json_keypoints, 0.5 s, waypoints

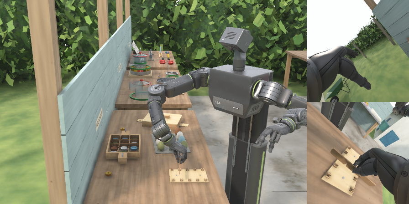R 446 -28 89, 0 0 -100, -75 66 0, 0, tips 12 34 105, 20 46 106, 5 45 106, -8 34 50, -18 34 46. L 420 401 321, 57 -5 -82, -81 7 -58, 81, tips 13 11 103, 20 -89 104, 5 -90 105, -8 -34 56, -18 -32 50. Base. Camera 1494 976 882, -62 -72 -32, -76 65 0
{"right": {"points": [445.8, -28.3, 208.8, 453.4, -35.0, 88.8, 438.5, -21.7, 88.8], "thumb": [12.5, 33.8, 105.1], "index": [20.0, 46.0, 105.6], "middle": [4.7, 45.2, 106.0], "ring": [-7.9, 34.4, 50.1], "little": [-18.0, 33.7, 45.7]}, "left": {"points": [351.3, 407.5, 419.1, 379.0, 404.8, 292.0, 461.0, 397.3, 349.9], "thumb": [12.7, 10.6, 103.2], "index": [19.7, -89.0, 104.3], "middle": [5.5, -89.5, 105.2], "ring": [-8.3, -33.8, 55.6], "little": [-17.8, -32.3, 50.5]}, "base": [0.0, 0.0, 0.000]}

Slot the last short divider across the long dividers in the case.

{"right": {"points": [473.0, -178.1, 238.0, 474.8, -189.0, 118.0, 469.9, -169.6, 117.9], "thumb": [13.2, 42.0, 102.2], "index": [19.2, 43.3, 104.6], "middle": [5.1, 41.3, 104.1], "ring": [-7.9, 34.4, 49.8], "little": [-17.8, 33.8, 45.7]}, "left": {"points": [351.2, 406.8, 419.4, 378.9, 404.2, 292.3, 460.9, 396.7, 350.1], "thumb": [12.6, 10.3, 103.3], "index": [19.7, -89.1, 104.2], "middle": [5.5, -89.6, 105.2], "little": [-17.1, -32.3, 50.8]}}
